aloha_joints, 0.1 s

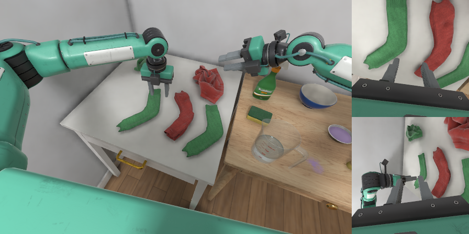R joints 88 46 -86 107 -76 34 -127, 628 -45 1050, 30 81 -50, 16 -56 -81, 34. L joints 85 40 -89 100 86 -89 62, 594 183 902, 0 1 -100, 4 -100 -1, 50. Torso joints 590. Base. Head 12 52. Camera 129 16 1374, 60 13 -79, 21 -98 0
[1.482, 0.699, -1.548, 1.745, 1.495, -1.555, 1.086, 0.45, 1.534, 0.806, -1.505, 1.861, -1.327, 0.593, -2.219, 0.31, 0.590, 0.000, 0.000, 0.000, 0.210, 0.909]

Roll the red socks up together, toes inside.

[1.470, 0.686, -1.567, 1.780, 1.482, -1.535, 1.300, 0.45, 1.535, 0.806, -1.505, 1.862, -1.327, 0.593, -2.219, 0.31, 0.590, 0.000, 0.000, 0.000, 0.210, 0.909]
